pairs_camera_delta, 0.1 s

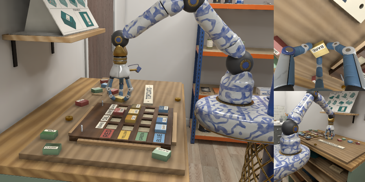R -74 24 1253, -2 96 28, -6 28 -96, 44, tips 0 -30 146, 26 15 146, -26 15 147. Base. Camera 418, 3 -96 -28

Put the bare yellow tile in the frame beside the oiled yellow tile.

position x=+0 y=+0 z=+0 grip=-18 thumb thumb_x=+0 thumb_y=+3 thumb_z=+0 index index_x=-3 index_y=-2 index_z=+0 middle middle_x=+4 middle_y=-2 middle_z=+0
